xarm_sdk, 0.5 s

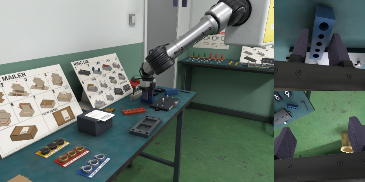R 598 -170 1393, 0 0 -100, 0 -100 0, 94. L 435 328 841, 0 0 -100, 12 -99 0, 37. Base. Camera -418 1217 1271, 69 -65 -31, -68 -73 0
right.set_servo_cartesian([597.7, -169.9, 1393.4, 180.0, 0.0, 0.0])
right.set_gripper_position(850)
left.set_servo_cartesian([435.4, 328.4, 840.8, -179.8, 0.2, 7.1])
left.set_gripper_position(338)
base.move(0.0, 0.0, 0.0)

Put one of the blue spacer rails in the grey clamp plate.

right.set_servo_cartesian([597.7, -169.7, 1393.5, 180.0, 0.0, 0.0])
left.set_servo_cartesian([435.5, 328.5, 829.8, -179.8, 0.1, 7.1])
left.set_gripper_position(4)
base.move(0.0, 0.1, 0.0)
